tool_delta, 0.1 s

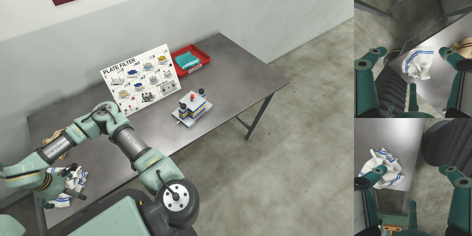R -462 732 168, 0 100 1, 24 1 -97, 119, tips 0 -68 147, 59 34 147, -58 34 146. L -750 703 216, 0 100 0, -50 0 87, 120, tips 0 68 146, 59 -34 147, -59 -34 146. Base. Camera 913, -4 82 57, 100 5 0

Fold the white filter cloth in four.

R502495501499500500501t500500500i500500500m500500500 L496504501500500500500t500500500i500500500m500500500
